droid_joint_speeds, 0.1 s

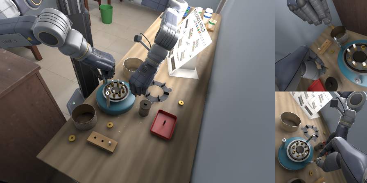R joints 43 84 -76 96 100 -70 -24, 467 -73 238, 0 -1 -100, 25 97 -1, 0, tips 15 35 124, 17 55 126, 6 44 69, -10 41 61, -21 40 56. L joints 29 81 -85 76 99 -61 -32, 543 30 171, 0 0 -100, -28 96 0, 0, tips 15 -36 125, 16 -56 126, 6 -44 70, -10 -41 62, -21 -40 56. Torso joints 588. Base. Camera 847 -221 649, -48 41 -77, 55 83 10

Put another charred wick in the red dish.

[-0.02, -0.06, -0.26, 0.56, -0.21, 0.31, 0.47, 1.00, 0.000, 0.000, 0.000, 0.000, 0.000, 0.000, 0.000, 0.000, 0.000, 0.000, 0.000, 0.000, 0.000, 0.000, 0.000, -0.02, 0.08, -0.07, -0.20, -0.21, 0.19, 0.61, 1.00, 0.000, 0.000, 0.000, 0.000, 0.000, 0.000, 0.000, 0.000, 0.000, 0.000, 0.000, 0.000, 0.000, 0.000, 0.000, -0.017, 0.000, 0.000, 0.00]
